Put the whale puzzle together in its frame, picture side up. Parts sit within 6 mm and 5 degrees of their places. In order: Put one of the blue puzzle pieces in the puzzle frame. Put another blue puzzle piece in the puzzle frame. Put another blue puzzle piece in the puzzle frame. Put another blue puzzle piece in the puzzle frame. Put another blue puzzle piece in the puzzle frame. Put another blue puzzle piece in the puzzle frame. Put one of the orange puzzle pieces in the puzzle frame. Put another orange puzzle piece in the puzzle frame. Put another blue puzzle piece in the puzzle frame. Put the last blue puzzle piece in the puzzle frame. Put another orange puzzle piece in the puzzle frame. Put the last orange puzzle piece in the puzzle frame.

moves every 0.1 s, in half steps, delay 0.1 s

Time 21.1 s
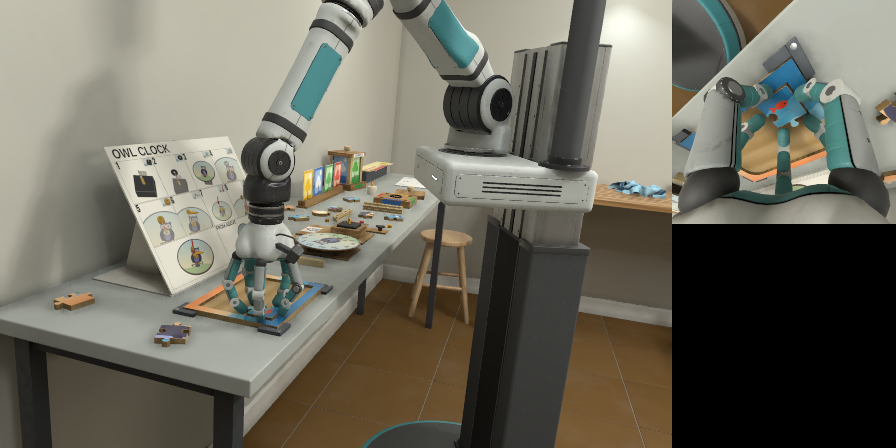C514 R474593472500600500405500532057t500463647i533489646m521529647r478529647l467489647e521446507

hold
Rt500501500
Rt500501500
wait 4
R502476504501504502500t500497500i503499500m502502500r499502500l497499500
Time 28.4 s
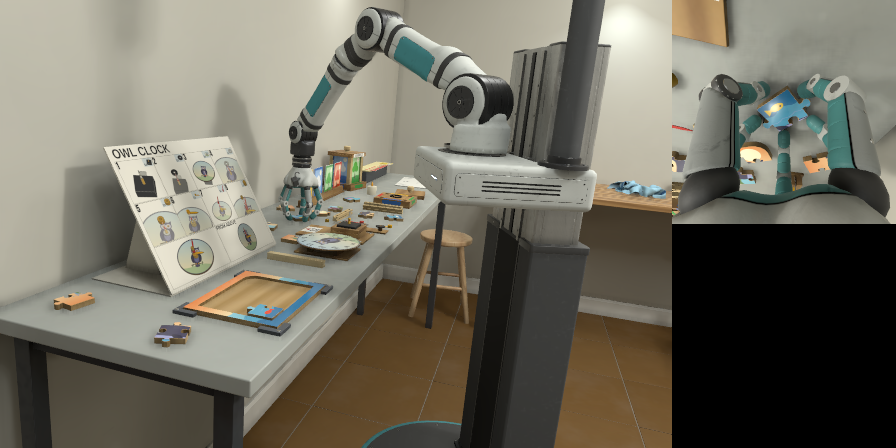C514 R477595664500600499452501588063t500461647i537488646m523532647r477532647l463488647e525462608

hold
Rt500503500i499501501m499498500r502498500l502501500
Rt500506500i496502501m497495500r504495500l505502500
Rt500506500i495502500l505502500
Rt500506500i494502500m496495500r503495500l505502500
Rt500506500i497501500m498498500r504495500l503501500
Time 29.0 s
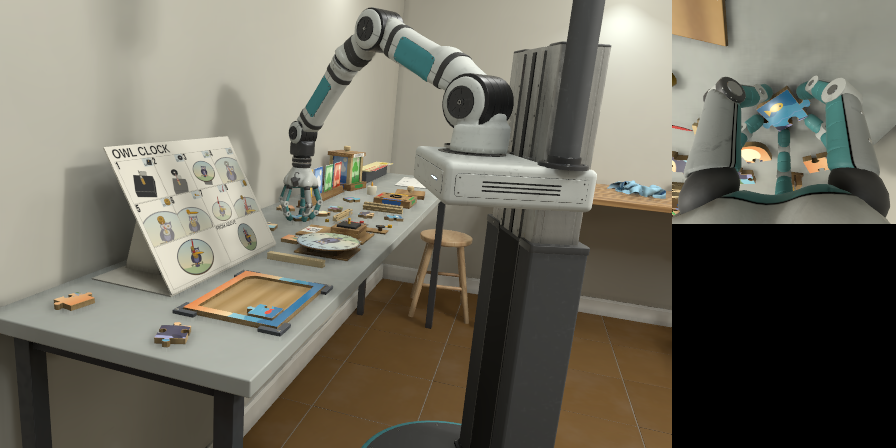C514 R477595665500600499452501588053t500466647i534489647m521528647r479529647l466489647e525462608

Rt500504499i499500499m499500499r501499499l501500499
Ri496502498m497495498r503496498l504502498
hold
Rl503502499
Rm498496499l502502500
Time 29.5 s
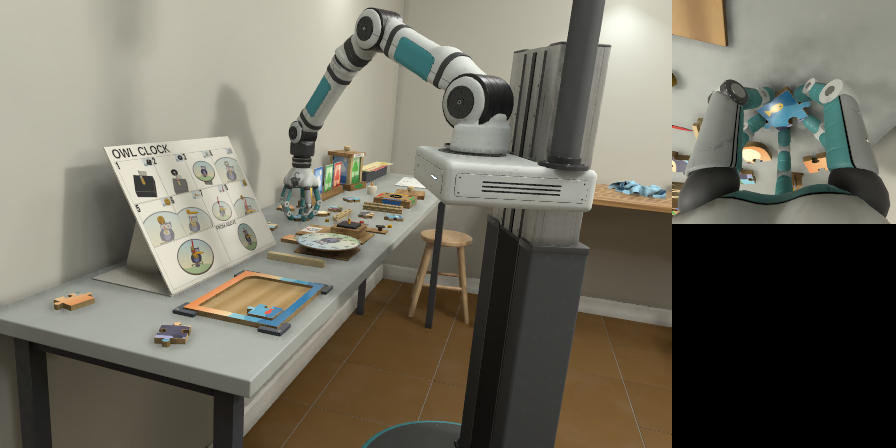C514 R477595664500600499452501588051t500468647i531489646m520528647r480528647l469490647e525462608

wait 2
R503478497500498500500i499502500m499495499
R503456492503494501500
R501430482503492503500
R503414468507492506500
R503410448511490510500i498503499r501495499l501502499
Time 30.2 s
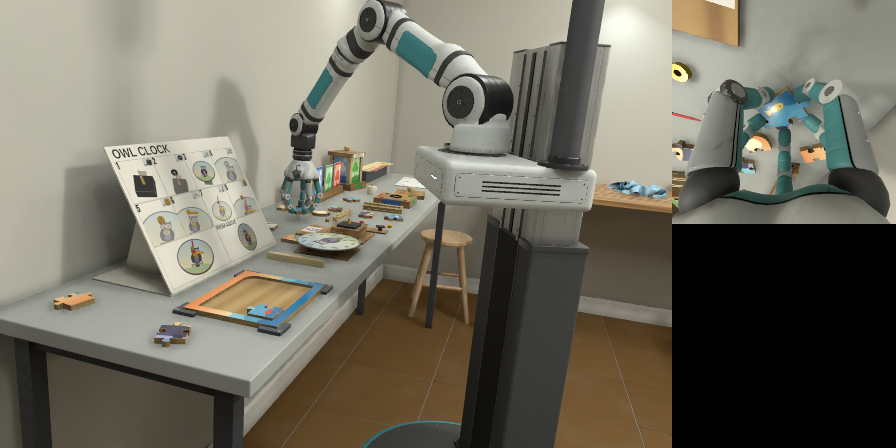C514 R477584662499600501448498585051t500468647i531489647m520528647r481528647l469490647e528451602

R505420428515490513500
R503442411516490517500
R505464399517490519500
R505482395515490518500
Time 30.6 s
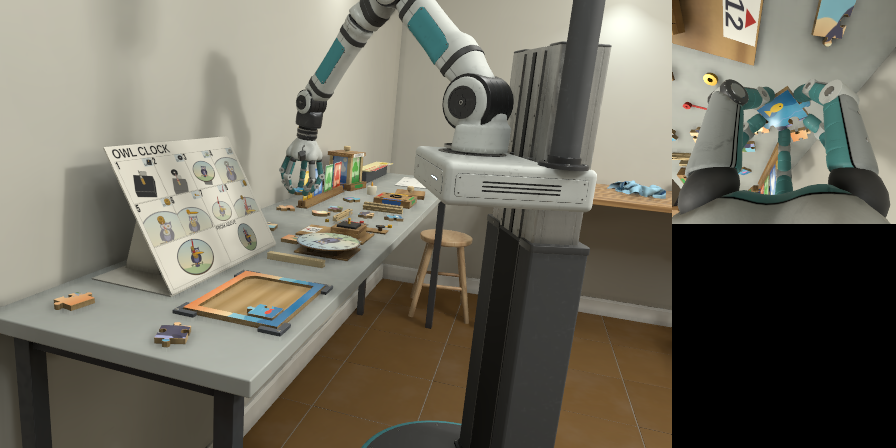C514 R477569643485598514443480579051t500468647i531489647m520528647r480528647l469490646e536433586

R506492392511490515500
R504496393505488511500
R504498393501488506500
R502498394496490502500
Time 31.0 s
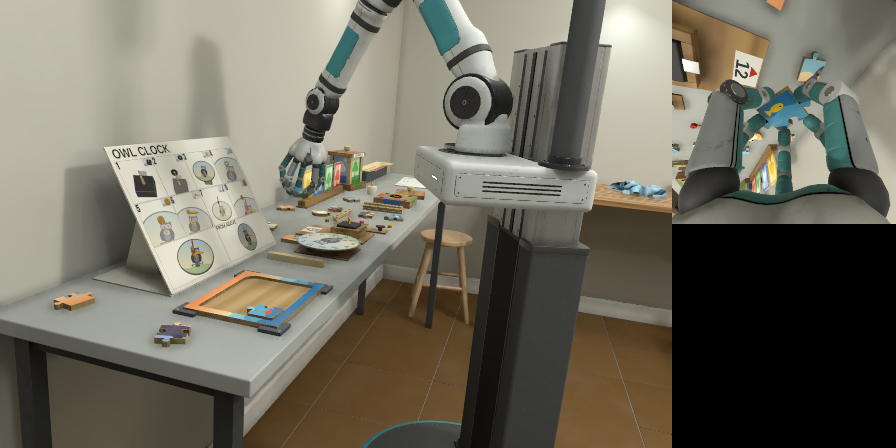C514 R478568623476595518439471574051t500468647i531489647m520528647r480528647l469490646e540425574

R502500394493490499500
R502500394492488497500
R502500394494488496500
R503500395495490498500
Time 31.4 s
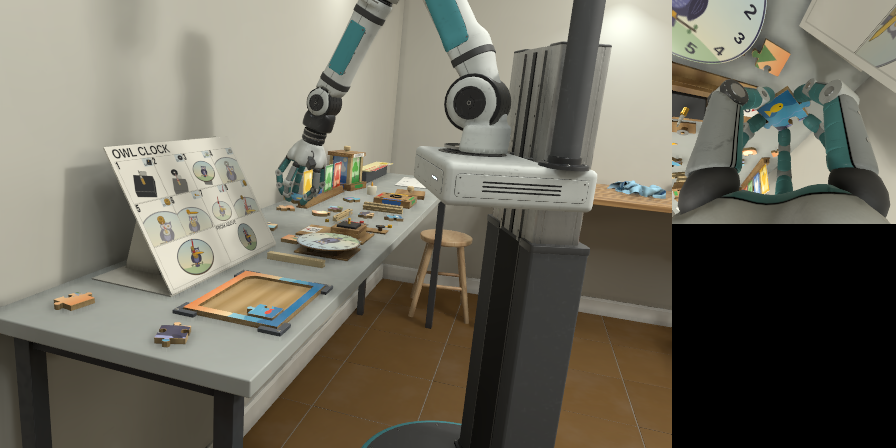C514 R478568597476596512432474569051t500468647i531489647m520528647r480528647l469490646e542422565

R503500395493490499500
R502500394493488499500
R502498394493488499500
R502498394493490499500
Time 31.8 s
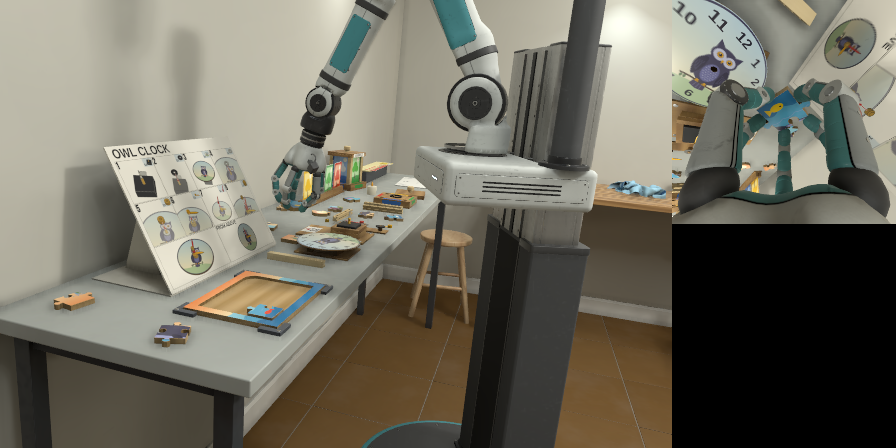C514 R478568577476597508427477565051t500468647i531489647m520528647r480528647l469490646e543420556

R502498394494490501500
R502500394494488501500
R502498394494488501500
R500498394493490499500
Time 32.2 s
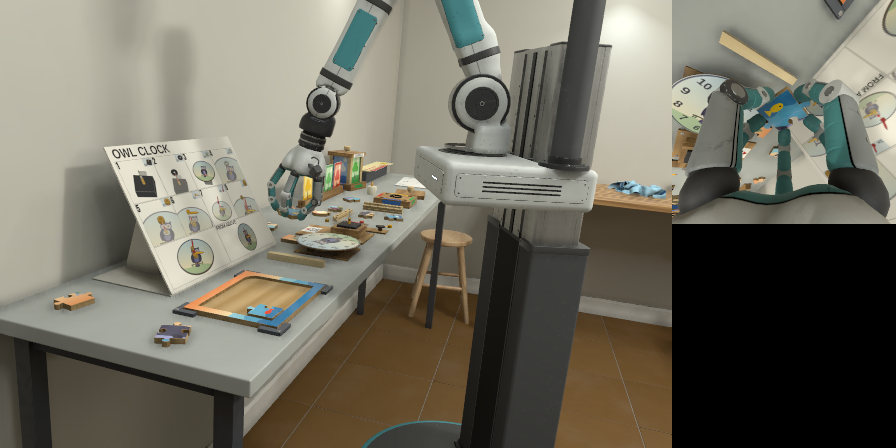C514 R479568551476597501422480559051t500468647i531489647m520528647r480528647l469490646e545419548

R500498394493490499500
R502498394493488499500
R502498394494488501500
R502498394494488501500
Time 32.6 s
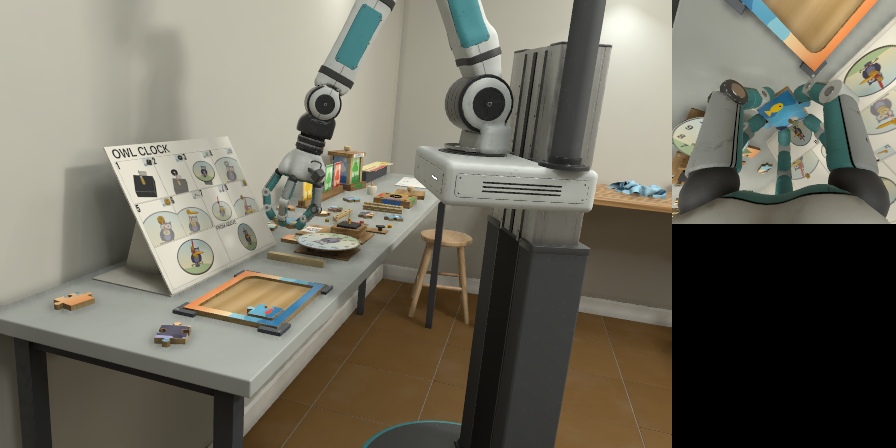C514 R479568527476597496417482553051t500468647i531489647m520528647r480528647l469490646e544420541

R500500394493488499500
R500500394495490494500
R500502394498490490500
R501514396502490486500
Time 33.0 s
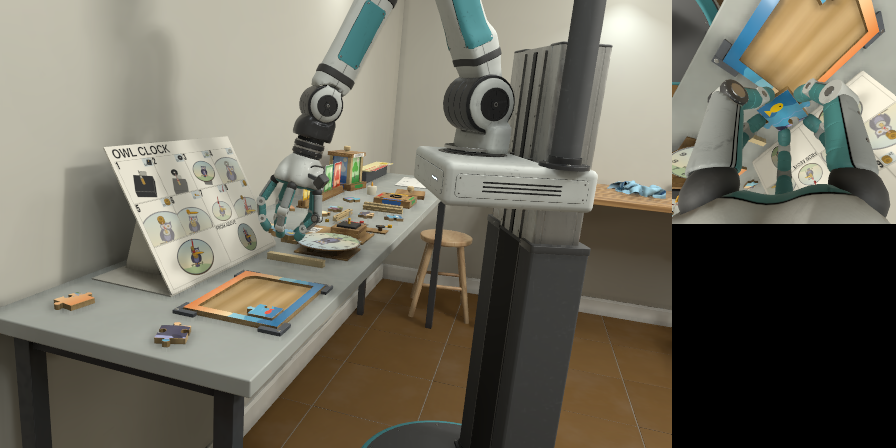C514 R479568507480598492413486547051t500468647i531489647m520528647r480528647l469490646e542422532

R499528402504490480500
R498546418508488479500
R499560439509488481500
R500562461507490486500
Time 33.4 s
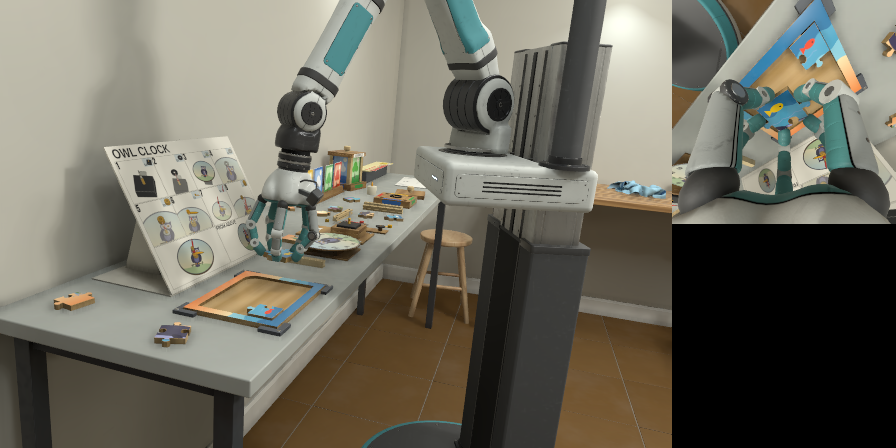C514 R479577487494600497408496540051t500468647i531489647m520528647r480528647l469490646e531432519

R501554478505490491500
R502540490502492495500
R503530497499494498500
R502518499
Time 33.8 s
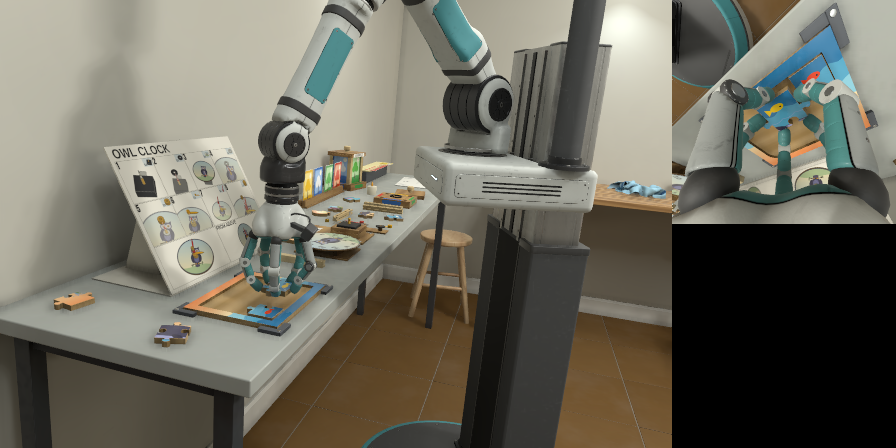C514 R479588483501600500406500534051t500468647i531489647m520528647r480528647l469490646e524439513

R501510502
hold
R501500502
hold
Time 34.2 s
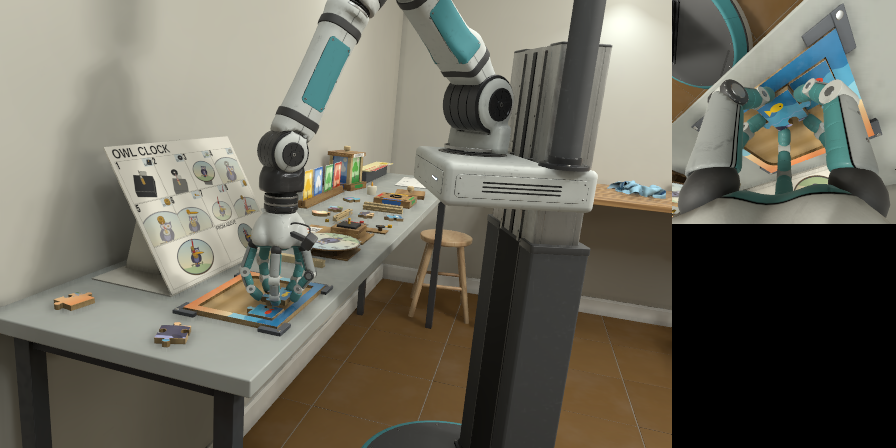C514 R479590482500600500406500533051t500468647i531489647m520528647r480528647l469490646e523440512

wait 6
R502498504
hold
R502498504
R502498504
hold
hold
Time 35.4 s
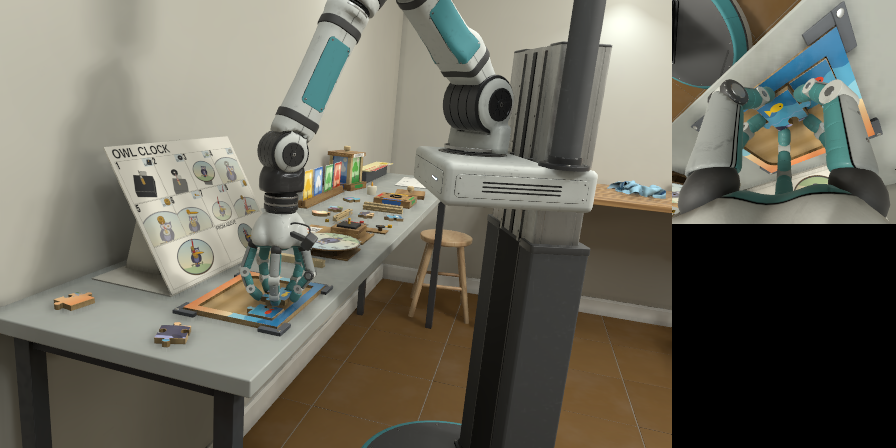C514 R479590483500600500406500533051t500468647i531489647m520528647r480528647l469490646e523440513

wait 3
R501500502
R499502503
R499504503
R501502502
R503500501
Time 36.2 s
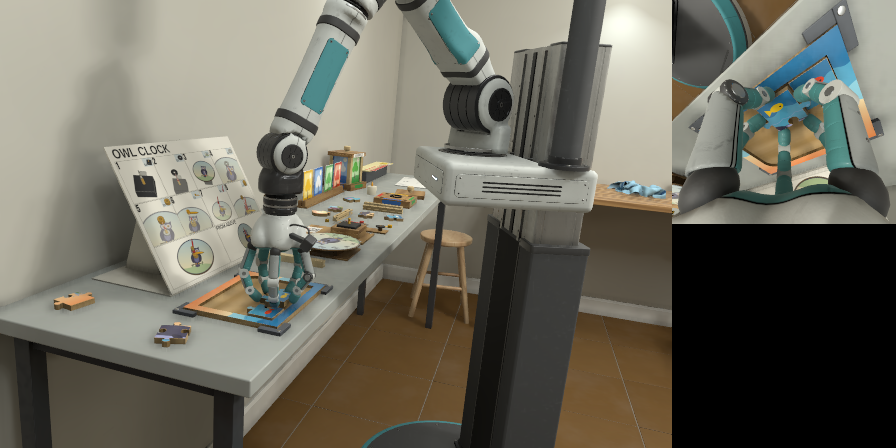C514 R479591483500600500406500533051t500468647i531489647m520528647r480528647l469490646e522441512

R503500501
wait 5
Rt500501499i499501500m499498499r501497499l501501500
Rt500501500i499500500m500499500r500499500l501500500
Rt500499500i501500500m501500500r500501500l499500500
Ri501500500m501501500r499501500
Rt500499500i502500500r499501500l498500500
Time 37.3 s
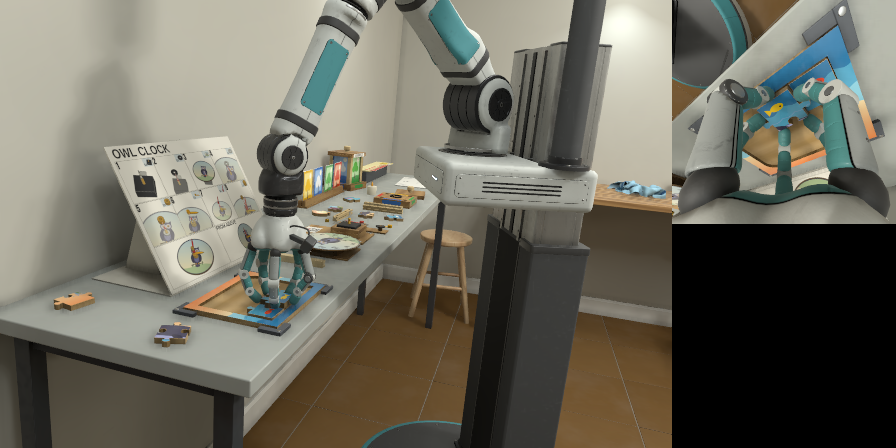C514 R479591483500600500406500533053t500467647i532489647m521529647r480530647l468489646e522441512

Rt500498500i502500500m501501500r499501500l498500500
Rt500495500i505499500m503504500r497503500l495499500
Rt500495500i504499500m502503500l496499500
Ri502500500m501501500r499501500l498499500
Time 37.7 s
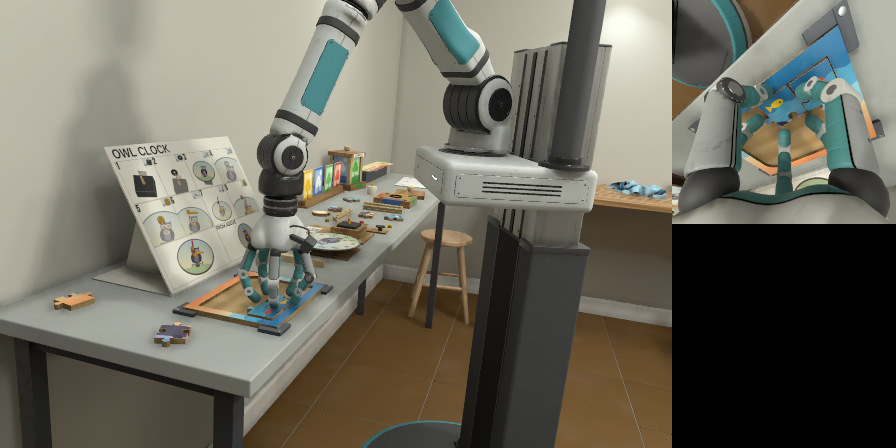C514 R479591483500600500406500533061t500462647i536488647m523532647r477532647l464488647e522441512

hold
Rm499499499r500499499
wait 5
R502478505499498503500t500501499r500499500l500501500
R502454510498496505500
R506428524494496511500
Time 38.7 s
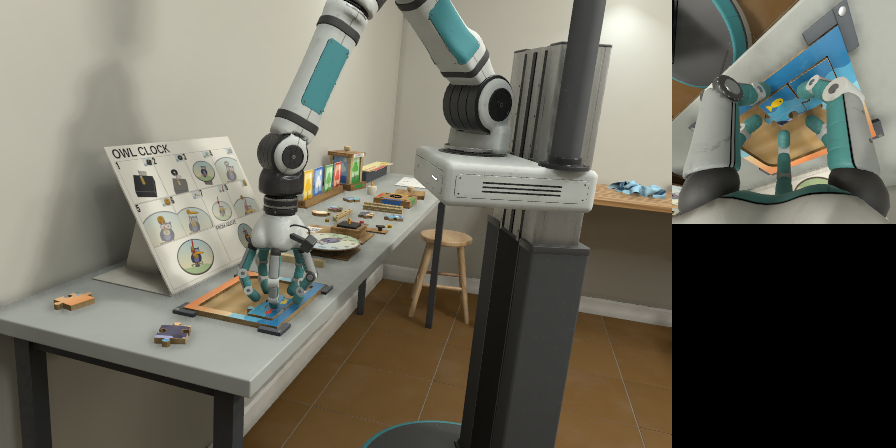C514 R479589483499600499405499532060t500462647i536488647m522531646r477531646l464488647e525437514

R512416541491496515500
R517420567492494517500
R520436588494494516500
R523462599499494512500
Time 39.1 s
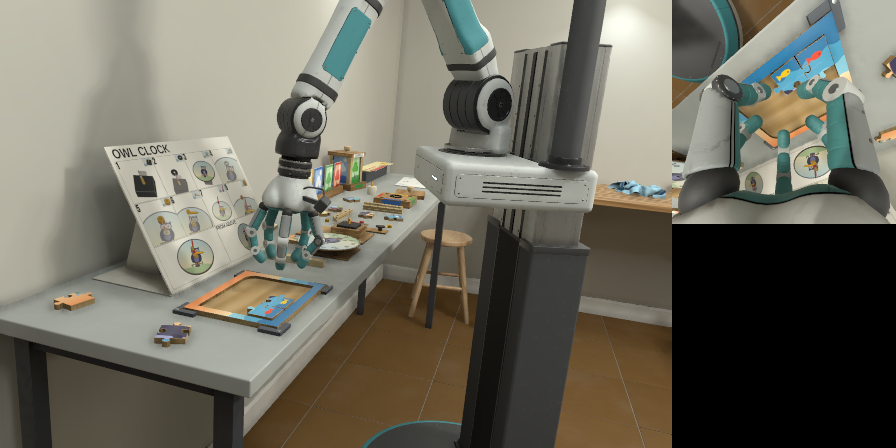C514 R481572494488599493405490528059t500463646i536488647m522531646r478530646l464489647e539424528

R524484606502494505500
R523496608505494498500
R521500609509494491500
R521504609510494489500
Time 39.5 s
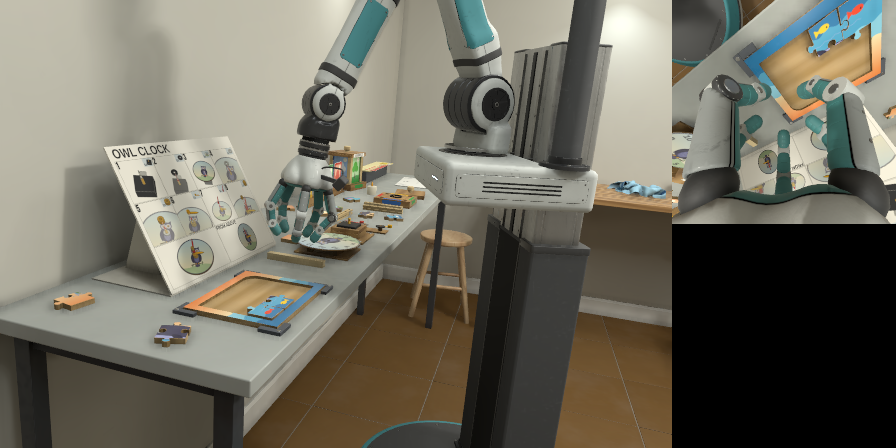C514 R486569517486599494404488524059t500463646i536488647m522531646r478530646l464489647e545420538

R521504609509494487500
R522502611506494489500
R524502610505494491500
R524502610505494496500
